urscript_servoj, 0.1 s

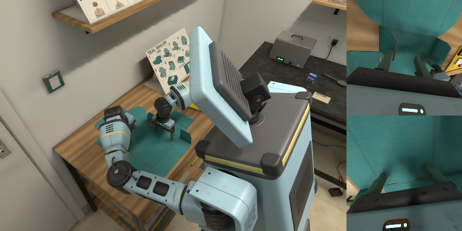R joints 104 23 -98 87 80 -78 -24, 518 -92 815, 0 -1 -100, 100 1 0, 102. L joints 98 15 -72 62 84 -80 42, 619 47 884, 1 -35 -94, -1 -94 35, 56. Torso joints 422. Base. Camera 0 549 1802, 40 -57 -72, -81 -59 1
servoj([1.8195, 0.3958, -1.7021, 1.5228, 1.4018, -1.3674, -0.4208]) # right
rq_move(19) # right
servoj([1.7129, 0.2612, -1.2521, 1.0767, 1.4621, -1.3932, 0.7299]) # left
rq_move(126) # left
set_torso([0.422])
set_base([0.000, 0.000, 0.0000])

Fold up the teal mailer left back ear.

servoj([1.8084, 0.3928, -1.7109, 1.5129, 1.3952, -1.3587, -0.4258]) # right
servoj([1.6809, 0.2053, -1.2607, 1.0095, 1.4402, -1.3540, 0.7110]) # left
rq_move(139) # left
set_base([0.000, 0.000, 0.0002])
